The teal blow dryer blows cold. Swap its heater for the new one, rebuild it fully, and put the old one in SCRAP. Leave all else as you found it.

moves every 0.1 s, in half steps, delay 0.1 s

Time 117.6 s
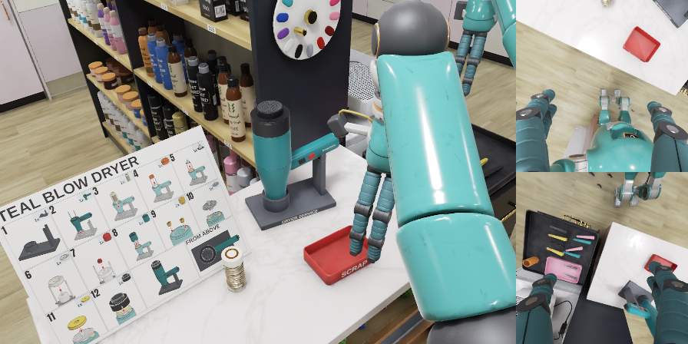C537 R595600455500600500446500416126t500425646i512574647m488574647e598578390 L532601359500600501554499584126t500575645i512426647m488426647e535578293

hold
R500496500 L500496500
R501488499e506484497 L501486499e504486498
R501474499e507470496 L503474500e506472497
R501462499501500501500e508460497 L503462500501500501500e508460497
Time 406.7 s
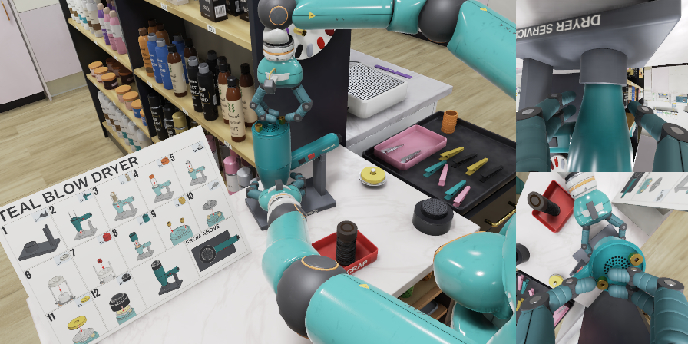C537 R502622455500600500403500525015t500483629i512515630m488515630e577569449 L494662454491534594400500490074t500546645i512455647m488455647e506609332

R500500500500502500500t500504500i500496500m500496500
Rt500505500i500495500m500495500
R500500500500502500500i500495500
R500500500500510500500t500501499i500499499m500499499
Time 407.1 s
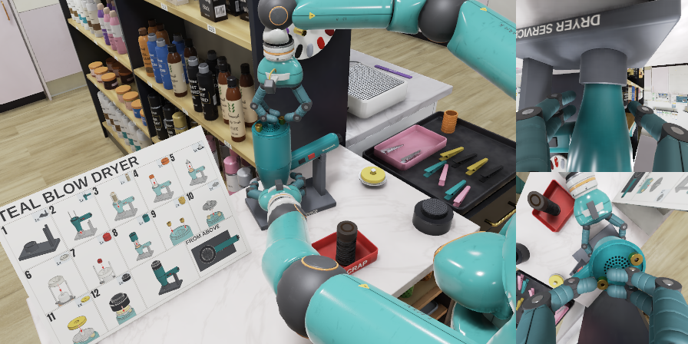C537 R502622455500600500403500525009t500486630i512513631m488513630e577569449 L494662454491534594400500490074t500546645i512455647m488455647e506609332

R497502501500550500500t500504496i500498498m500496497e498492499
R495502502500594500500t500508495i500495497m500493496
R494500504497616501500t500508495i500495497
R496500505497620501500t500509495i500496498m500491496
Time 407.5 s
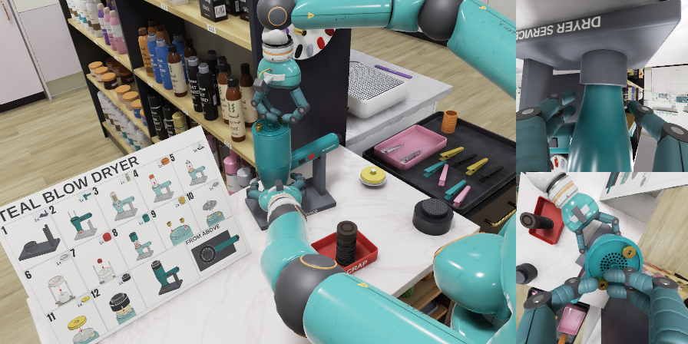C537 R501622455500600500413500549007t500487629i512510629m488513630e576568449 L494662454491534593400500490074t500546645i512455647m488455647e506609333

R498500506497620501500i500497499m500490496
R498500504500620500500t500509495e498490495
R500500506500620500500m500489495
R500502506497620501500
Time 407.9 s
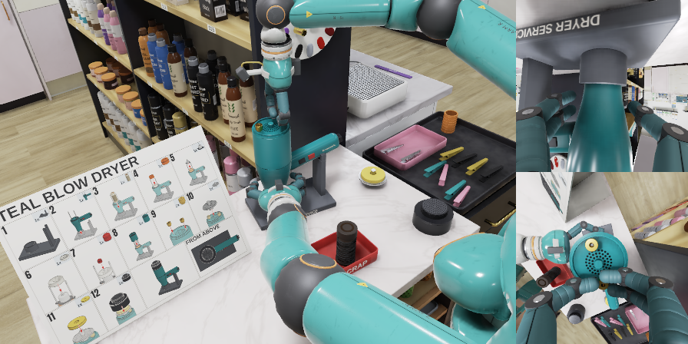C537 R501622456500600500483500599004t500488629i512505627m488514631e575567449 L494662454491534594400500490074t500546645i512455647m488455647e506609333

R502502505497620501500i500499501m500489496
R504502506498620499500t500507495i500500501m500490496
R505502504498620499500t500506496i500501501e504488500
R506502502499620502500t500505497i500502501m500492497
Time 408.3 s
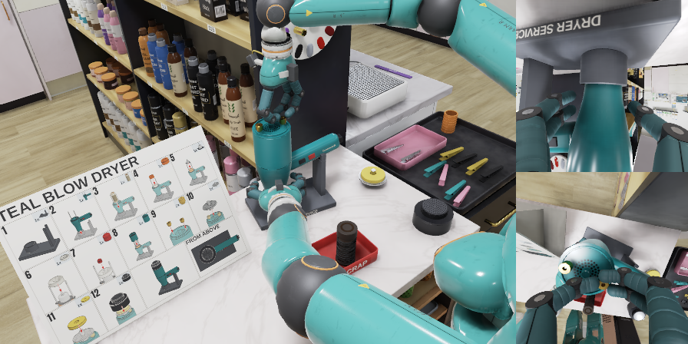C537 R501622457500600500566500575004t500488630i512504627m488514631e576566448 L494662454491534594400500490074t500546645i512455647m488455647e506609332

R506502500500620500500t500504497i500503501
R506502500498620499500t500504498m500493498
R504502500497620501500i500502501
R505502498499620502500t500505497m500492497e507488499
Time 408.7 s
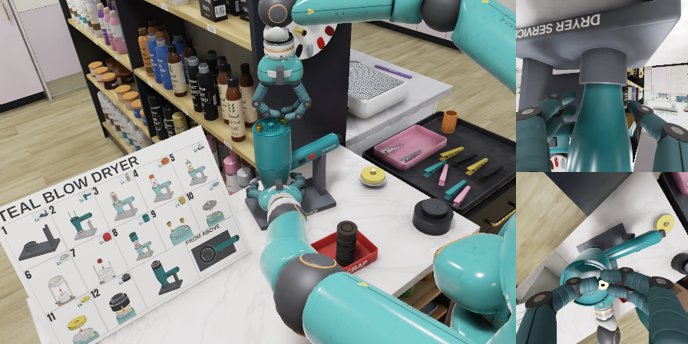C537 R502622458500600500599500484005t500488630i512507628m488513631e577564448 L494662454491534594400500490074t500546645i512455647m488455647e506608333

R506504496498620499500i500499500
R504504495498620499500t500506497
R502504494498620499500
R502504494498620499500
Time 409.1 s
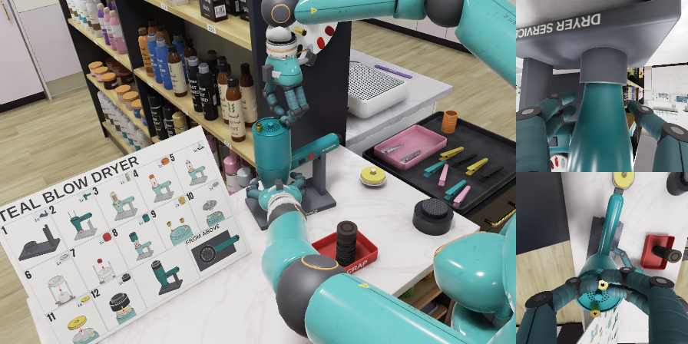C537 R503622457500600500550500413005t500487630i512507629m488513631e578562448 L494662454491534594400500490074t500546645i512455647m488455647e506609332

R500504494498620499500e502486496
R499504493498620499500
R499504493500620500500
R496504494498620499500
